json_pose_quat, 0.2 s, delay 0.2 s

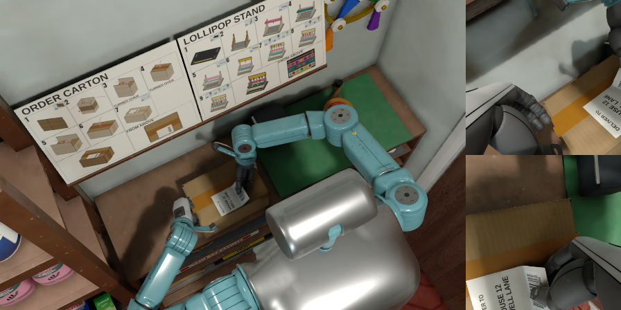R 387 42 136, -52 54 -66, 29 -62 -73, 0, tips 15 41 123, 20 55 124, 4 50 125. L 372 211 170, 7 -25 -97, -100 2 -7, 32, tips 15 -23 124, 21 -70 125, 4 -70 125. Base. Camera -167 264 1648, 40 -15 -90, -45 -89 -5
{"right": {"position": [0.387, 0.042, 0.136], "rotation": [0.363, -0.878, -0.246, 0.193], "gripper": 0.000, "thumb": [0.015, 0.041, 0.123], "index": [0.020, 0.055, 0.124], "middle": [0.004, 0.050, 0.125]}, "left": {"position": [0.372, 0.211, 0.170], "rotation": [0.062, 0.689, -0.713, 0.112], "gripper": 0.032, "thumb": [0.015, -0.023, 0.124], "index": [0.021, -0.070, 0.125], "middle": [0.004, -0.070, 0.125]}, "base": [0.000, 0.000, 0.000]}

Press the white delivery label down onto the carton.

{"right": {"position": [0.386, 0.042, 0.138], "thumb": [0.014, 0.044, 0.122], "index": [0.020, 0.053, 0.123], "middle": [0.004, 0.049, 0.125]}, "left": {"position": [0.373, 0.195, 0.168]}}
